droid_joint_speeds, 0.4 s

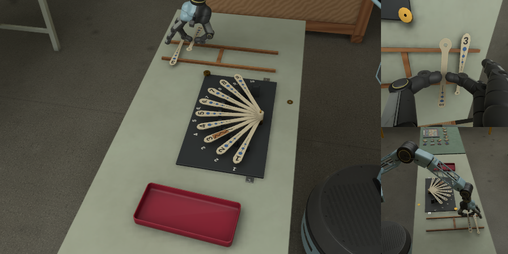R joints 31 50 -6 76 10 47 -22, 763 -470 66, 13 -4 -99, 94 -32 14, 6, tips 0 -17 158, 30 95 177, 0 12 160, -30 94 176. Torso joints 506. Camera 855 937 1008, -3 -70 -71, -100 8 -4

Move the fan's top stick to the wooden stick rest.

[0.01, 0.09, 0.01, 0.02, 0.01, -0.10, -0.01, 1.00, 0.000, 0.000, 0.000, 0.000, 0.000, 0.000, 0.000, 0.000, 0.000, 0.000, 0.000, 0.000, 0.000]
